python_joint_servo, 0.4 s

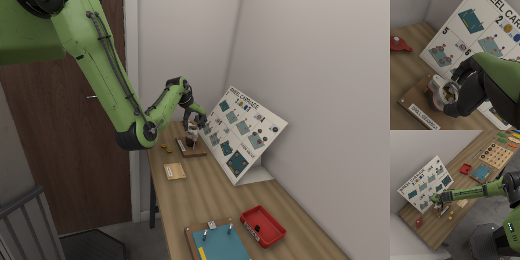R joints 0 25 109 -81 43, 470 -338 113, -1 -1 -100, 80 -60 0, 51, tips 15 13 124, 24 79 125, 6 78 125, -10 43 56. Torso joints 875. Base. Camera -287 -607 533, 83 28 -47, 38 -92 12
arm.servo_j([0.007, 0.431, 1.898, -1.412, 0.749])
arm.gripper.move(0.051)
arm.move_thumb(0.015, 0.013, 0.124)
arm.move_index(0.024, 0.079, 0.125)
arm.move_middle(0.006, 0.078, 0.125)
arm.move_ring(-0.010, 0.043, 0.056)
torso.move(0.875)
base.move(0.000, 0.000, 0.000)

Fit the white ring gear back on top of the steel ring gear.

arm.servo_j([0.000, 0.434, 1.890, -1.398, 0.753])
arm.gripper.move(0.036)
arm.move_thumb(0.016, 0.033, 0.121)
arm.move_index(0.023, 0.068, 0.124)
arm.move_middle(0.006, 0.068, 0.122)
